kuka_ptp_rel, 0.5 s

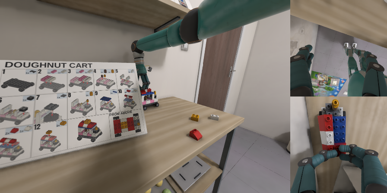R joints 93 65 -77 46 96 -92 -169, 585 -468 119, -10 -3 -99, -98 16 9, 3, tips 0 -12 129, 12 9 131, -12 9 131. L joints 102 96 -70 128 108 -90 147, 366 292 221, 1 1 -100, 0 -100 -1, 126, tips 0 75 145, 12 -74 147, -12 -74 147. Torso joints 448. Base. Head -46 15. Camera 170 -67 237, 67 -69 -27, -72 -70 0

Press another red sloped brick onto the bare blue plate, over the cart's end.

R: PTP_REL {A1 0.00, A2 -0.07, A3 -0.01, A4 -0.12, A5 -0.01, A6 0.00, A7 -0.05}
R: GRIP(15.7)
R: SET_thumb({thumb_x 0.0, thumb_y -5.9, thumb_z 0.5})
R: SET_index({index_x 0.0, index_y 4.2, index_z 0.0})
R: SET_middle({middle_x 0.0, middle_y 4.3, middle_z 0.1})
